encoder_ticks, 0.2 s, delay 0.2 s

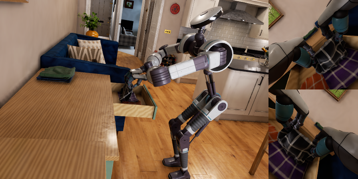R joints 49 74 -57 133 -5 -47 72, 588 -266 828, 40 1 -92, 89 26 39, 0, tips 21 53 152, 29 74 154, 5 72 155. L joints 99 20 -109 123 4 -92 98, 583 -122 830, 39 1 -92, -89 24 -38, 0, tips 27 -54 151, 34 -72 156, 6 -61 152. Torso joints 444. Base. Camera 921 1496 1436, -21 -91 -35, -97 16 15
2608,2891,1400,3562,1992,1517,2871,0,21,53,152,29,74,154,5,72,155,3176,2274,803,3447,2089,998,3158,0,27,-54,151,34,-72,156,6,-61,152,444,0,0,2048

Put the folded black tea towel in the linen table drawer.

2601,2892,1399,3564,1988,1517,2874,0,26,86,136,29,55,146,7,58,149,3169,2275,802,3448,2085,998,3161,0,26,-81,137,29,-44,143,7,-56,148,444,0,0,2048
